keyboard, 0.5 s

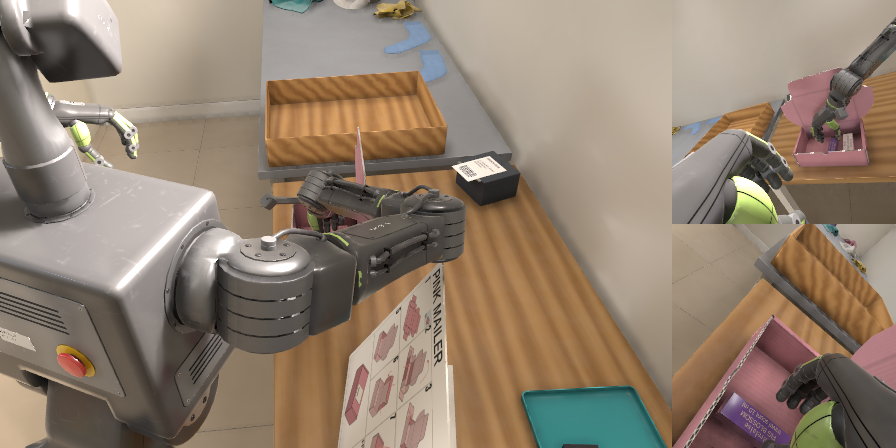R -54 789 945, 6 100 0, -1 0 100, 40, tips 15 19 124, 21 74 125, 4 74 125, -12 75 121, -28 76 109. L -417 534 879, 35 93 -9, -81 25 -53, 31, tips 15 -24 125, 21 -70 125, 4 -69 125, -13 -70 122, -27 -72 109. Base. Camera 1639, -2 62 78, 100 3 0

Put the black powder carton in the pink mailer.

R> r22 x1 L> x1
